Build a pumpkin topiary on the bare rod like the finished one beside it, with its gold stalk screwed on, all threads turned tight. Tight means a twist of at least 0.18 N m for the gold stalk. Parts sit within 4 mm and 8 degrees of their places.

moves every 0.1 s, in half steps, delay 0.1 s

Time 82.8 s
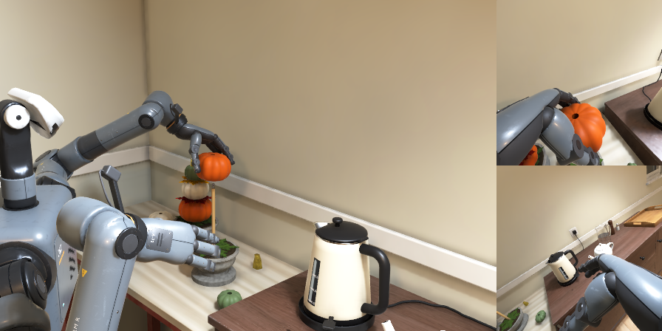C517 R472611484502553585599509492096t517487622i529606623m506607625r482607621e432666414 L477625642531587460421500439091t519502623i529394623m506396622r483402622e364632650

L501528504
L501534504
L501540502
L499558498t500494501
L499570498t500493501
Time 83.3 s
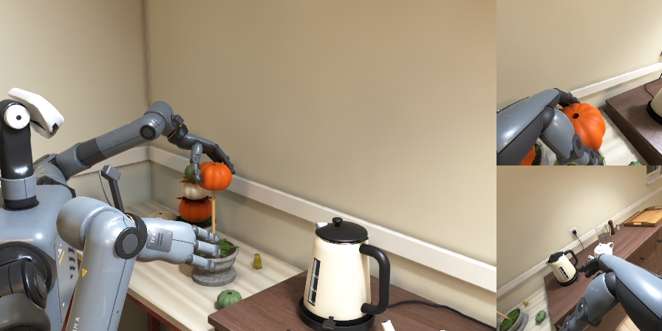C517 R472611484502553585599509492096t517487622i529606623m506607625r482607621e432666414 L478636643531587461421500439090t519502624i529394623m506395622r483401621e361636648

L497578497t501493501
L497580497t501492501
L499582498t501492501
L499584498t501491501
L499584498
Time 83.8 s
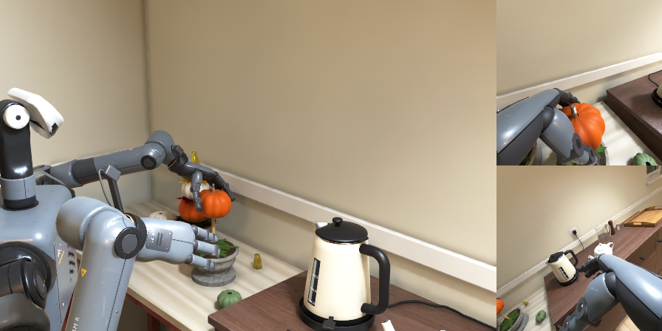C517 R472611484502553585599509492096t517487622i529606623m506607625r482607621e432666414 L478657643531587461421501439088t519499624i529394622m506395622r483401621e355642645

L499582498
L499574498
L499562498
L499546498
L500532500
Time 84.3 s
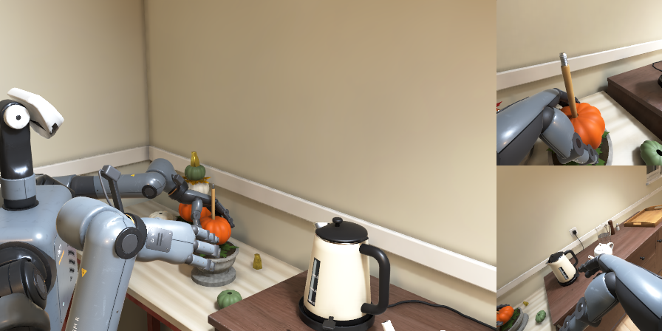C517 R472611484502553585599509492096t517487622i529606623m506607625r482607621e432666414 L478675643531587461421501439087t519498624i529394622m506395622r483401621e352647643

L500516500
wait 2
Lt501495500m500502500r500502500
Lt500499500i500501500m500501500r500501500
Lt500501500i500499500m500499500r500499500
Lt500501500i500498499m500498500r500498500
Lt500502500i500497498m500497500r500497500
Lt500502500i500497498m500497500r500497500
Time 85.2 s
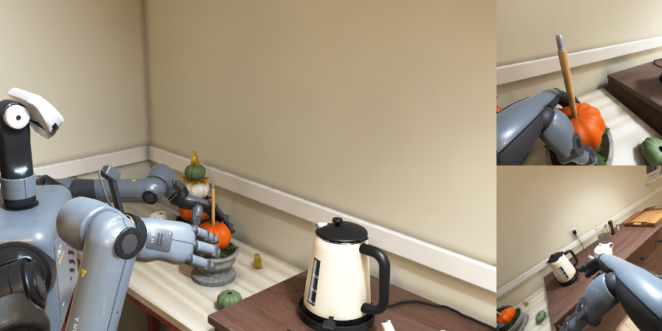C517 R472611484502553585599509492096t517487622i529606623m506607625r482607621e432666414 L478677643531587461421500439091t519500624i529392621m506393622r483399621e352647643

Lt500508499i501493496m500495500r499494500
Lt499516496i501487492m500492498r499489496
Lt498517494i501488492m500493497r499489495
Li501493495m500496498
L500496500i500499500
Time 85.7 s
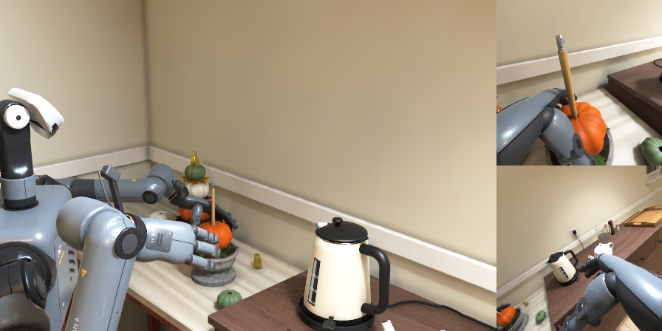C517 R472611484502553585599509492096t517487622i529606623m506607625r482607621e432666414 L478677643531587461421500439096t518519619i531378612m506384620r481386617e352647643

L496478501i500502502
L494458507i500504503m500501500
L482448522499500498500i500504503
L469442537i500504503
L457436544500496500500i500504503
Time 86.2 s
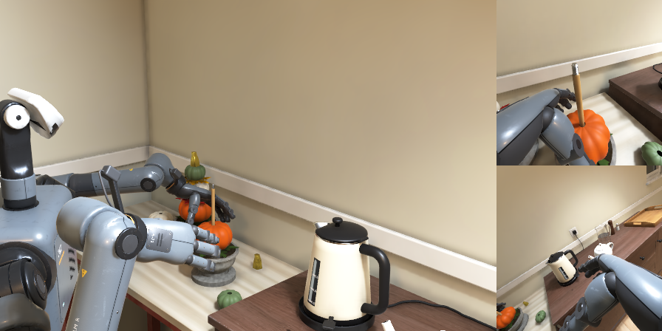C517 R472611484502553585599509492096t517487622i529606623m506607625r482607621e432666414 L474667647531586460421501439096t517521618i530382616m506385620r481385616e350647642

L448430543501490502500i500504502
L431436539501484504500
L418446537501480504500i500501501e457506471
L407458537501480504500
L403470538504480505500e461530459
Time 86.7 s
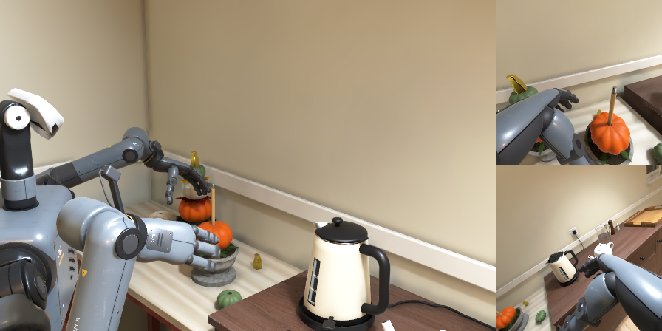C517 R472611484502553585599509492096t517487622i529606623m506607625r482607621e432666414 L454651659535587466431500428096t517520618i530386619m506385620r481385616e341649635

L402482541502480506500e473546457
L402492541501478504500
L400502542501478504500
L400512542502480506500e482544451
L404526540502480506500e487548449
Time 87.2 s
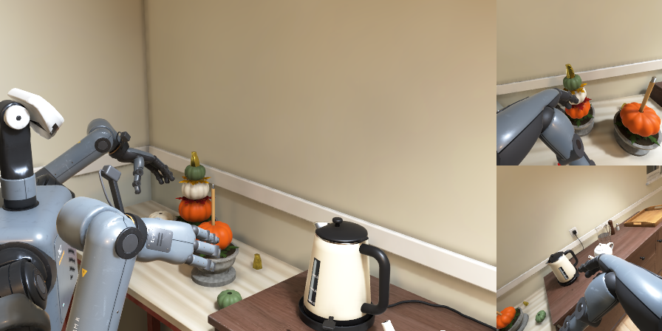C517 R472611484502553585599509492096t517487622i529606623m506607625r482607621e432666414 L427650670538589475447500415096t517520618i530386619m506385620r481385616e333661621

L410540538501478504500
L416556534501478504500
L425568528502478506500
L440582523502480506500
L454594519501480504500
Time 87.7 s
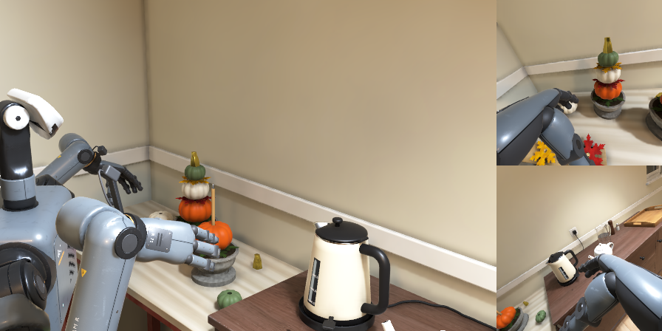C517 R472611484502553585599509492096t517487622i529606623m506607625r482607621e432666414 L406666679539591484465499406096t517520618i530386619m506385620r481385616e328670603

L469596514501480504500
L479592508503480503500
L490572502503484503500
L497550499501490502500
L500526500501496502500
